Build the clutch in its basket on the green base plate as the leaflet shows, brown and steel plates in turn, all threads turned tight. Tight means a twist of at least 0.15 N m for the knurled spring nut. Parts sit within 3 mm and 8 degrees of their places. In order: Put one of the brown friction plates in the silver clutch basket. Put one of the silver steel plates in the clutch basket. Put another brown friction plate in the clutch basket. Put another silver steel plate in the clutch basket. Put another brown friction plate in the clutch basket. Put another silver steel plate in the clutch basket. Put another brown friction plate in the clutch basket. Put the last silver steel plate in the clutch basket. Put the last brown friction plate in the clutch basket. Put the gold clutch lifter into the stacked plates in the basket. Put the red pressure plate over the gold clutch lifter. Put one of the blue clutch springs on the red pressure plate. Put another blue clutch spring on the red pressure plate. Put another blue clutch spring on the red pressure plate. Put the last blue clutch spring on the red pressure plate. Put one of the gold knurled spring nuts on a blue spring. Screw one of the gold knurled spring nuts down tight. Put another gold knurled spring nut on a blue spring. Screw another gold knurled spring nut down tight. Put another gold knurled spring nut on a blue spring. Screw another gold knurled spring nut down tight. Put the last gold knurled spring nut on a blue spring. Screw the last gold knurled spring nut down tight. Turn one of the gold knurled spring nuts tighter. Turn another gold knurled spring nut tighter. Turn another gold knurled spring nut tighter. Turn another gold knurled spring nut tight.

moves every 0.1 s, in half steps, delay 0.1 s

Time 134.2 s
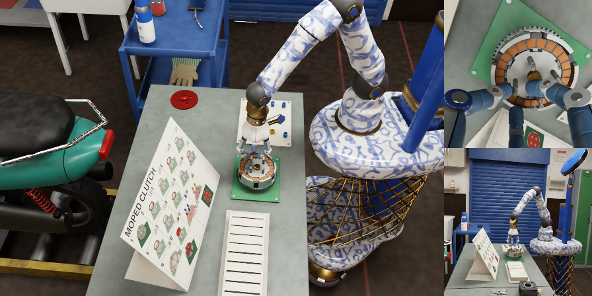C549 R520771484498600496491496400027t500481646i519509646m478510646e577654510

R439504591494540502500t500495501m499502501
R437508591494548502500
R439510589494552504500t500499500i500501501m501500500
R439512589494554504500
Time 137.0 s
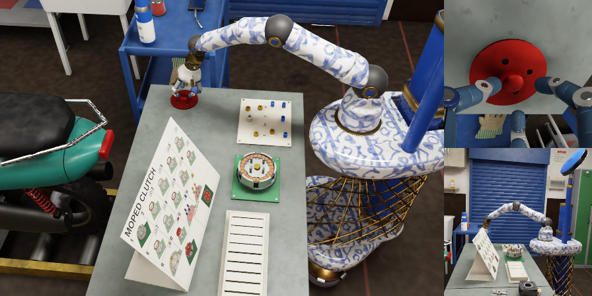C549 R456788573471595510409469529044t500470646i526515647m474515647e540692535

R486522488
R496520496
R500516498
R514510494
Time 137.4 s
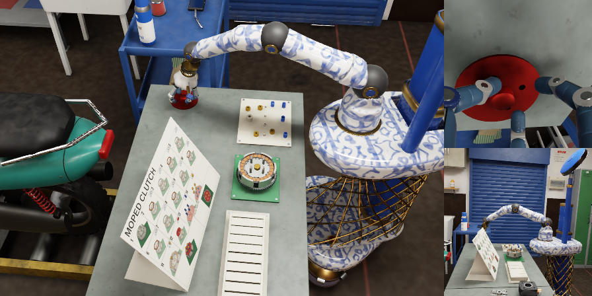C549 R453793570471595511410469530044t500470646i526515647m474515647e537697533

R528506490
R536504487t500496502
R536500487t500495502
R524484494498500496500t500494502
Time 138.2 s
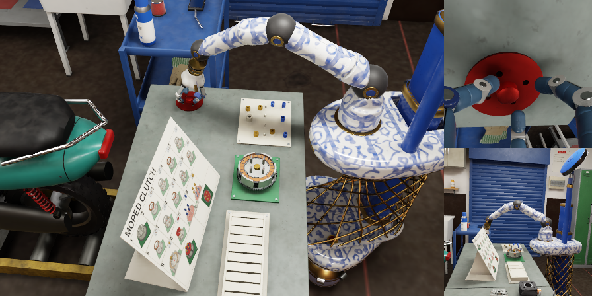C549 R461789568475596509408473530046t500468647i526515647m474515647e541689532

R508500512492500480500
R508500510494500480500
R508502510494500480500
R506502510494500482500
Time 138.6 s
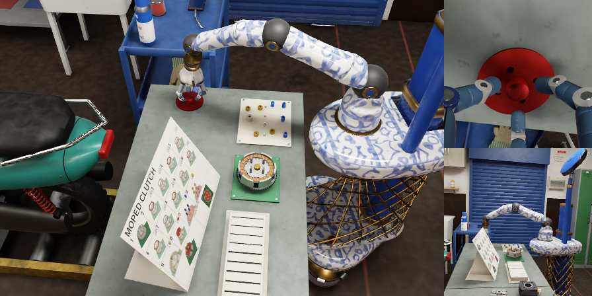C549 R463789570487599504406487531044t500470647i526515647m474515647e538696536

R506500508494500484500
R504500506
hold
hold
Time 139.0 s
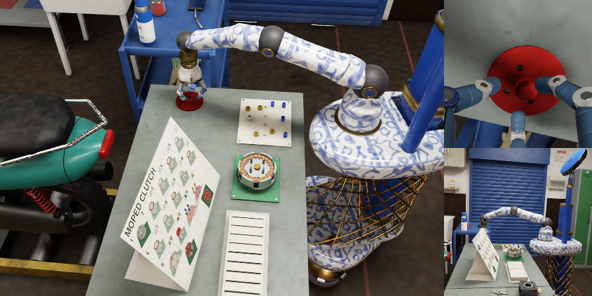C549 R465790572500600500405500531044t500470647i526515647m474515647e536704540

R500500498
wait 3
R500500498
hold
hold
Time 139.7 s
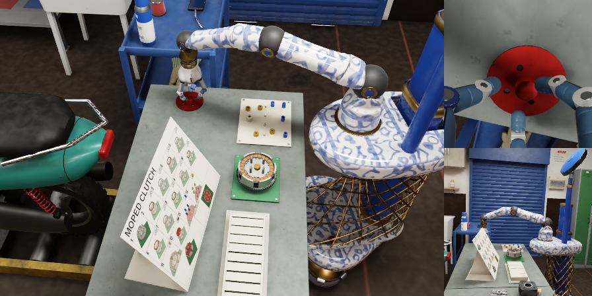C549 R465790572500600500405500531044t500470647i526515647m474515647e536704539

hold
R496512500500496500500t500501500i500499500m501499500
R492524500500492500500
R494528500
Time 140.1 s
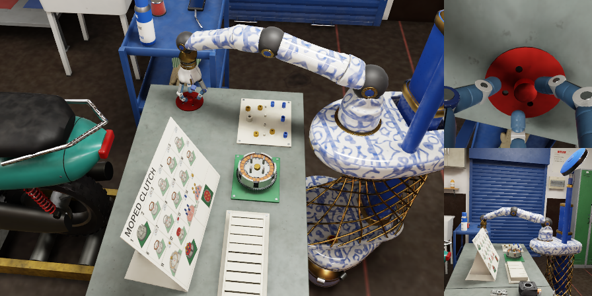C549 R464790571500600500405500530044t500470647i526515647m474515647e535705540

R496522500
R500512500500498500500
hold
hold
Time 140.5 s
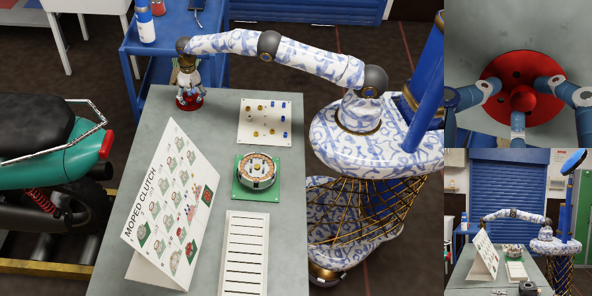C549 R463795571500600500404500527043t500471646i526514647m475514647e535709540

Rt500503500i497499500m503498500
Rt500508500i492496500m508496500
Rt500512500i489494500m511494500
Rt500512500i489494500
Rt500504500i497499499m503498499
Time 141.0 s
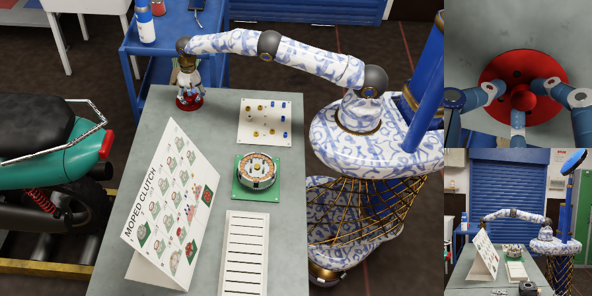C549 R463795572500600500404500527030t500478647i521512648m479512648e535709540

Rt500500499i493497496m507497496
Rt500503496i487494492m514493492
Rt500508495i482491490m519490490
R502496498m518492491
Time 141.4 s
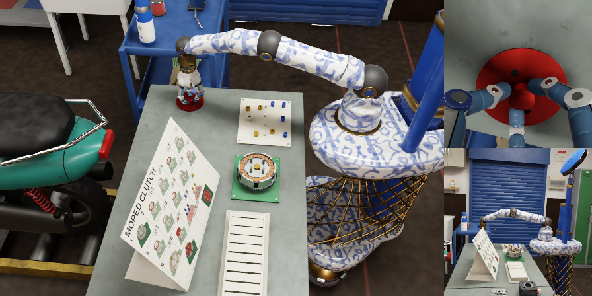C549 R463795572500600500404500527025t500483646i520509647m480509647e535709540

R506474492i483494492
R512450480
R531450450e517418450
R551462421500498500500
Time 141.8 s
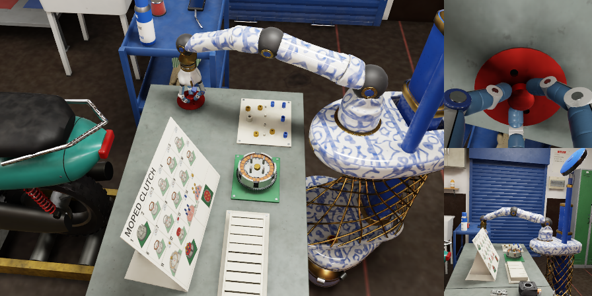C549 R464790570500600500404500527024t500483645i519508646m480508646e536703538

R561468407500496500500
R563470407500494498500
R561472407500494498500
R561474405500494498500
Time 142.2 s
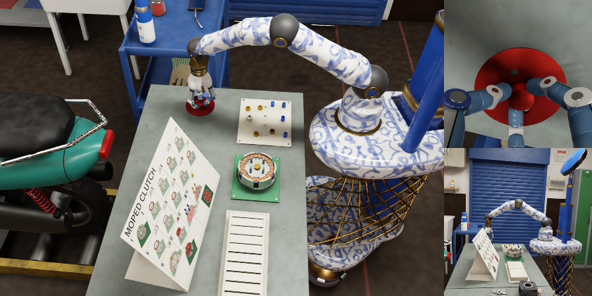C549 R475784554499600500403499525024t500483645i519508646m480508646e543683524

R561474405
R561472405500496498500
R561472405500494498500i482495492m518494491
R561474407500494498500
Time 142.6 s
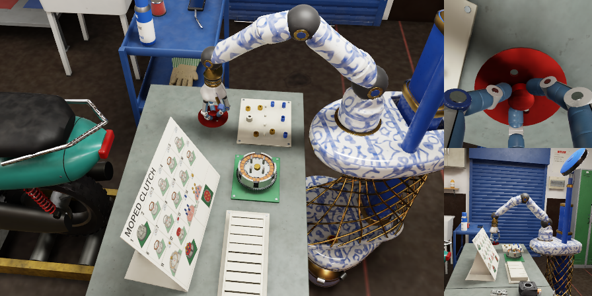C549 R489778532499600500402499522024t500483645i519508646m480508646e554669513

R561476407500494498500
R561476405500494496500
R561476405498494498500
R561476407498496498500
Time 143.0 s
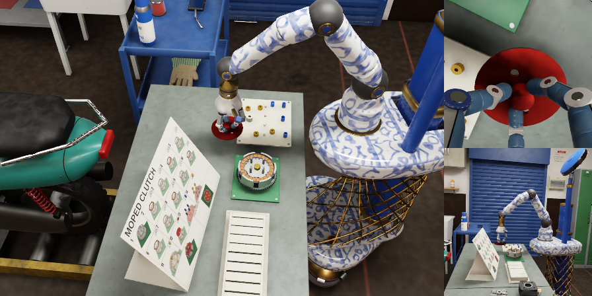C549 R502773512499600501401499517024t500484645i519508646m480508646e567660505

R561476407500496498500
R559478405500494498500
R559484407500494498500
R557488411500496500500
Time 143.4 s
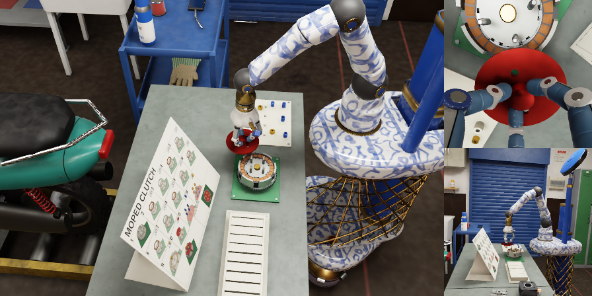C549 R515768492500600500401500514024t500484645i519508646m480508646e578655501

R545498427500496500500m519495492
R533506450
R516506476498498498500
R506500492
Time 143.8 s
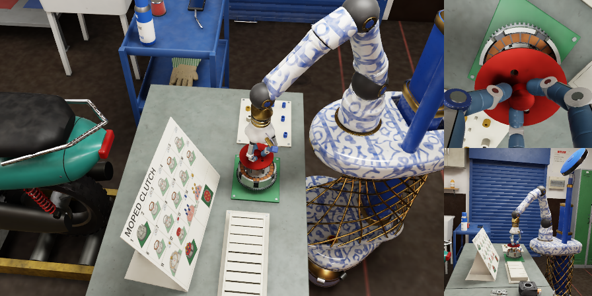C549 R525768478499600501401499511024t500484645i519508646m480509646e585653497

hold
hold
hold
R500502500500500502500
R500504498
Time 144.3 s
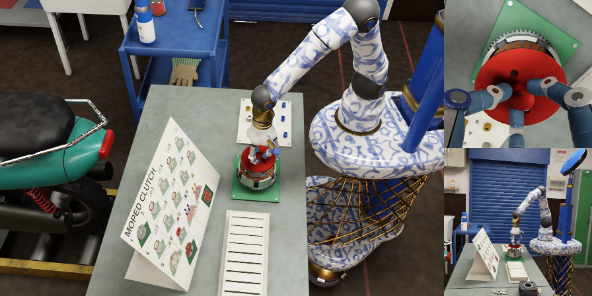C549 R526768476500600500401500510023t500484645i519508646m480509647e585653497

R500504498502502504500
R500506498
R500508500
R500508500500500502500
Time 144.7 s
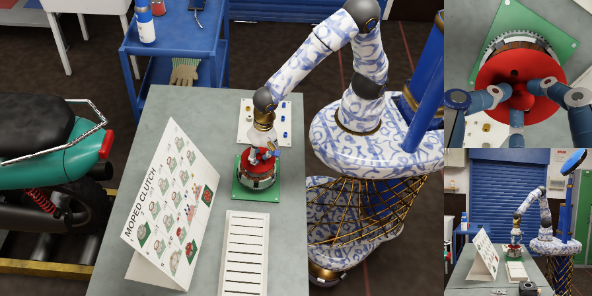C549 R526769476498600501401498511023t500484645i519508646m480509647e585653496

R500508500
R502510500
R500510502t500506497i481495492m519494491
R500510502
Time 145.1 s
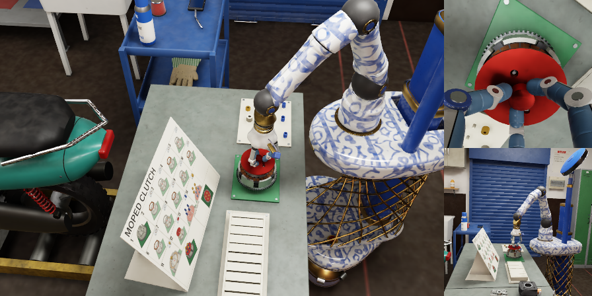C549 R526772476497600501401497511023t500484645i519508646m480509647e584654496

R500510500
R500510498i481495491
R500510500
R500510500
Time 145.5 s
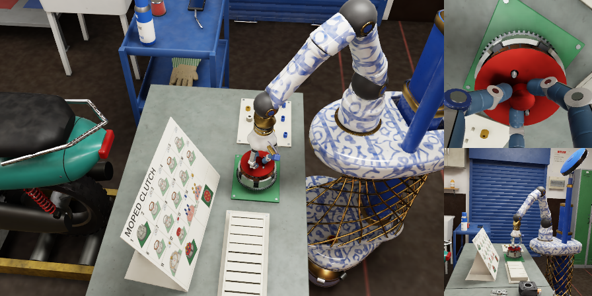C549 R526774476497600501401497511024t500484644i519509646m480509647e583654495

R500510500
R500510500
R502510500
R502510500m520494490
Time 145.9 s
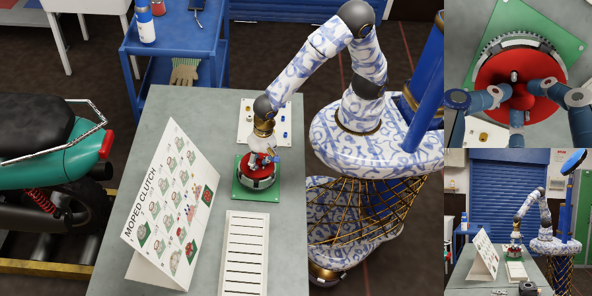C549 R526776476497600501401497511023t500484644i519509646m480509647e581655494

R500508500e498506490
R500510500
R500510500
R500510500
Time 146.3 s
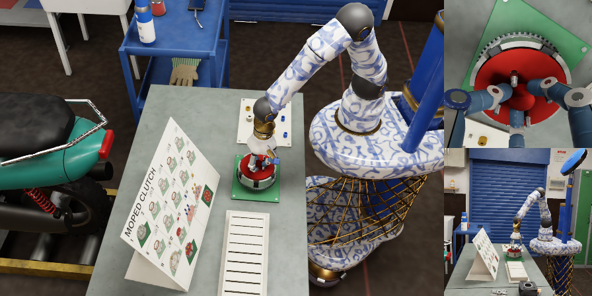C549 R526778476497600501401497511023t500484644i519509646m480509646e580656492

Rt500505498
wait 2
Rt500503499i490498496m510497496
R500496500t500501500i499500500m501500500
Rt500499500i501500500m499500500
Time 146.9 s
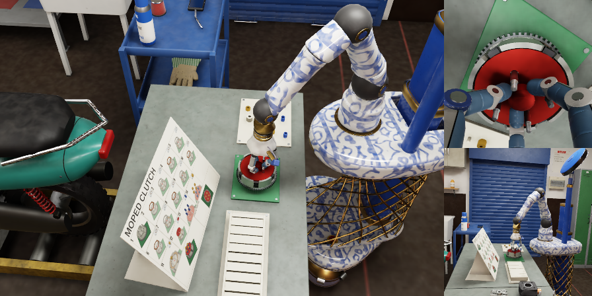C549 R526780476497600501401497511024t500484645i519509646m480510647e580657492

R500490500
R500466500
R502444508
R511448538500500498500t500498501i499501500m502500500
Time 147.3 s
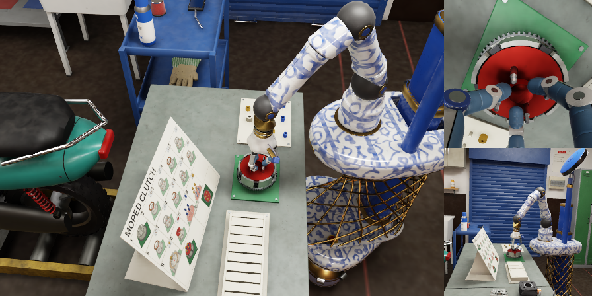C549 R526777476497600501401497511027t500483645i521509647m478510647e582655493

R521466572t500497501m502501500
R525494594500496498500t500496501i499502500
R529518600500492498500t500497501
R529536600500488496500t500498501
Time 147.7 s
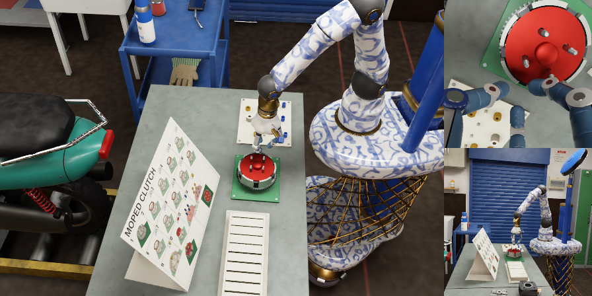C549 R530770491497600500400498509028t500479646i520511646m480511647e588650502

R529542600500486496500
R527544596500486498500t500499500
R525546590502486498500
R521544568502486498500
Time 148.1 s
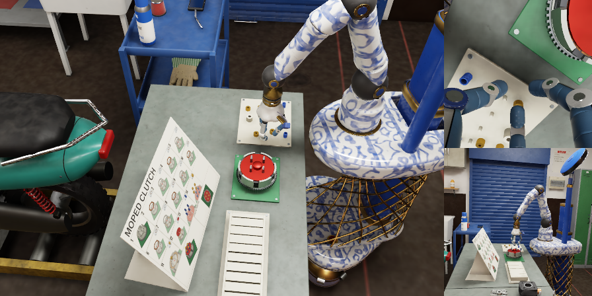C549 R535778510499600499400499501029t500478647i519511646m480511647e585650509

R515536544502490500500
R506522522
R502508508500498500500
hold
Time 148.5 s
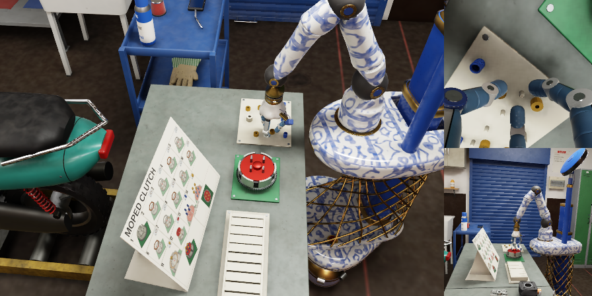C549 R538786520500600500400500494029t500478646i519511646m480511647e579653512

hold
B499500500
B490500500
B476500500
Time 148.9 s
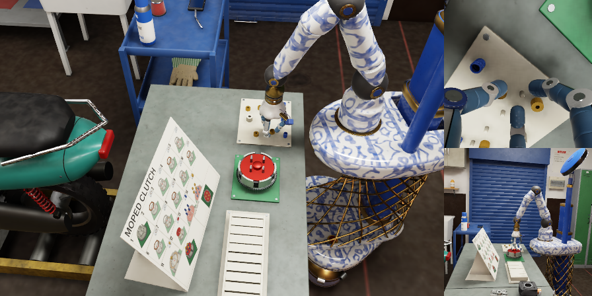C549 R539786521500600500400500493029t500478646i519511646m480511647e579653513

B466500500
B465500500
B475500500
hold
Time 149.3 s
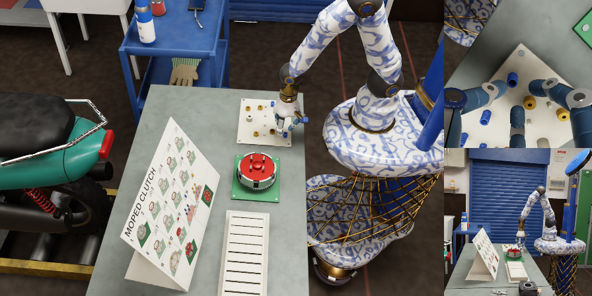C549 R552786523500600500400500493029t500478646i519511646m480511647e591653514

hold
hold
hold
hold
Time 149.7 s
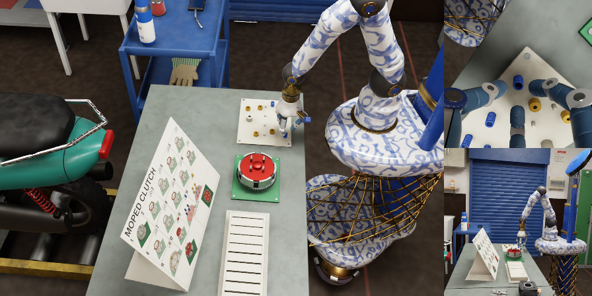C549 R553786523500600500400500493029t500478646i519511646m480511647e593653515

hold
hold
R500516500t500501500i499499500m502500500
R498530498t500502500i497498499m504499499
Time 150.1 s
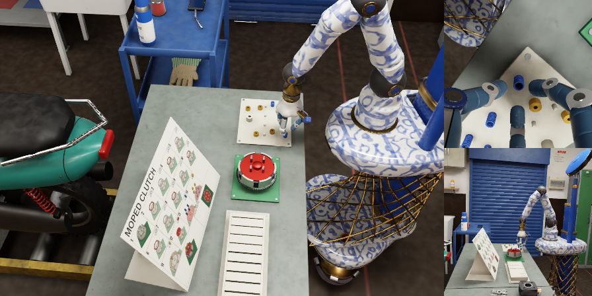C549 R553786523500600500400500493029t500478646i519511646m480511647e593653515

R498532498t500506498i492495497m509495497
R500524500t500501499i498499499m502498499
R502512500t500499501i501501501m498501501
hold
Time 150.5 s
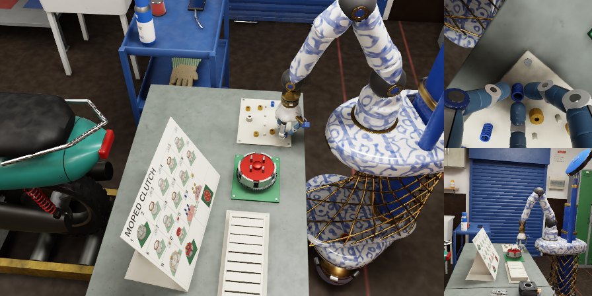C549 R553792523500600500400500493019t500481645i515508645m486508645e587656515

hold
R500500500
Rt500503500i498499500m502499500
Rt500506500i496498500m504498500
Rm504497500
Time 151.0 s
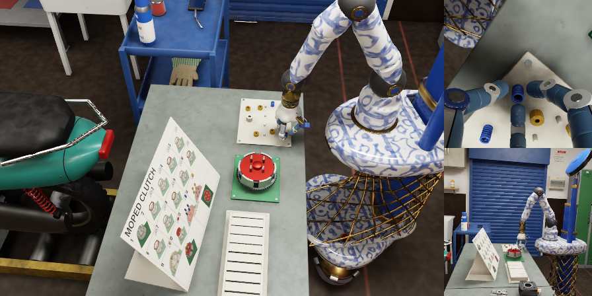C549 R553792523500600500400500493024t500480647i517510646m483510647e587656515

Rt500505500i496498500m504498500
Rt500504498i496498498m505497498
Rt500501500i499499500m502499500
Rt500503499i498498499m503498499
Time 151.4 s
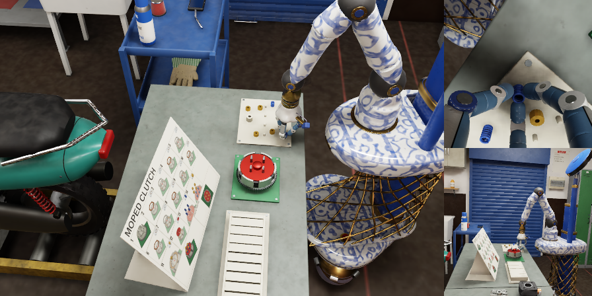C549 R553792523500600500400500493013t500486647i513507646m487507647e587656515

Rt500506498i494496497m507496497
Rt500509496i489494494m511494494
Rt500507497i490495495m509495495
R498496500t500505497i493496496m507496496
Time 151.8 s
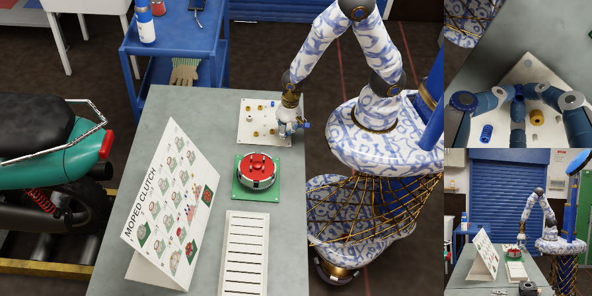C549 R553792523500600500400500493010t500488646i512507646m489506646e587656515

R494472494t500504498i494497497m505497497
R486450484t500503498i495497497m504498497
R465446458500498500500t500504498i493496497m506498497
R443454433t500506497i492495496m508497496
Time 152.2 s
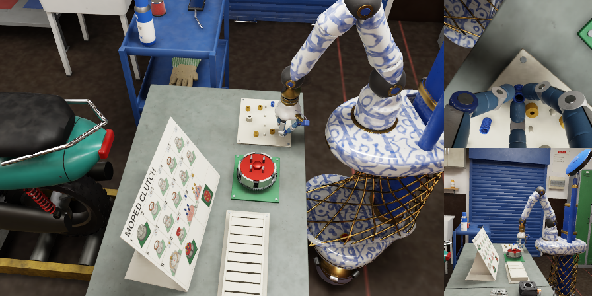C549 R552787521500600500400500493010t500488646i512507646m489506646e591654514

R433460419500496500500t500507497i490495495m509496495
R433460419500494500500m509495495
R433460419500494500500i490494494
R433460419500494500500
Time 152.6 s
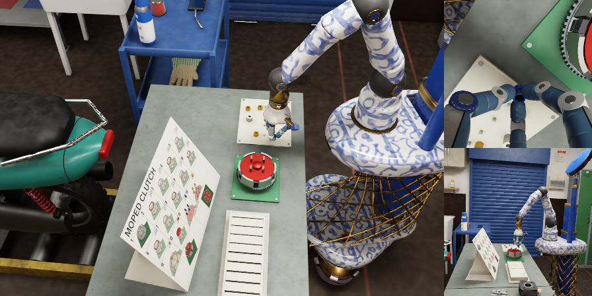C549 R539778505500600500400500490010t500488646i512507646m489506645e593654507

R433462419498494500500
R437464423498494502500
R449476437
R463488455500496500500
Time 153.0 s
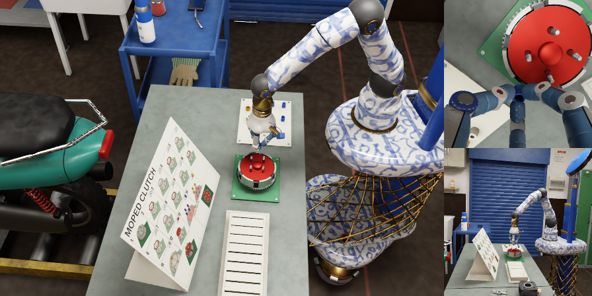C549 R525769488500600500401500486010t500488646i512507646m489506645e589658500

R480496478
hold
R500500500m510497496
hold
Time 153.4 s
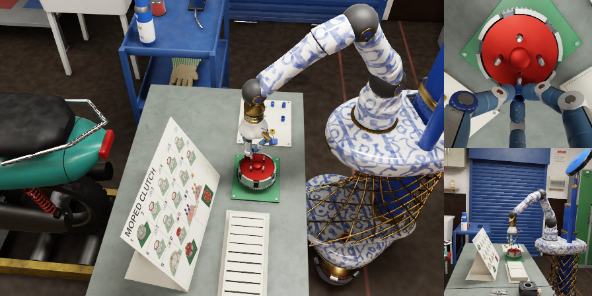C549 R520768482501600500401501484010t500488646i512507645m489506645e586660498

hold
R502502500498500500500
R502504500i491495495m509496495
R502508500498500498500
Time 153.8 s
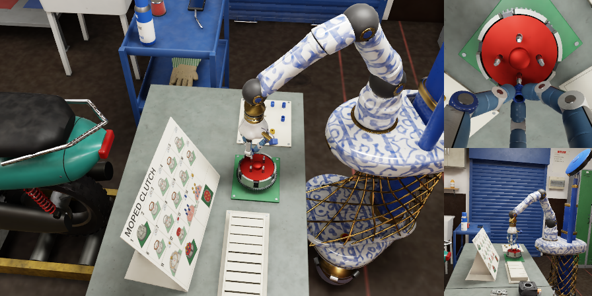C549 R520768482500600499401500484010t500488646i512507646m489506646e586660498

R500510500498500498500i491495496m508497496
R500510500
R500510500i490495495
R500510500t500505497i491495495m507497496
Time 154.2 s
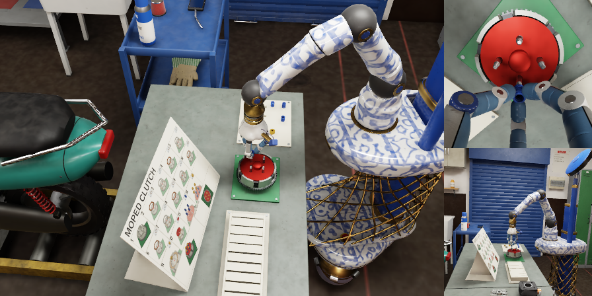C549 R521770482501600498401501484010t500488646i512507646m490507646e585661498

R500510500t500505498i492496496m506497497
R500510500
R502512500t500506497i490495495m508496496
R500512500m508497496
